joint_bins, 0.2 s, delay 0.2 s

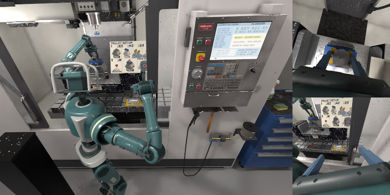R joints 104 77 -43 118 -53 72 -6, 334 -210 1453, 52 76 -40, 85 -50 17, 110. L joints -11 134 15 50 -66 91 23, 418 630 1432, 32 33 -89, 73 -69 0, 60. Torso joints 492. Base. Camera -171 -826 1886, 55 63 -55, 74 -67 -3

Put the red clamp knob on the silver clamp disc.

129 128 128 128 128 128 129 255 156 128 122 157 125 137 144 139 128 128 128 128
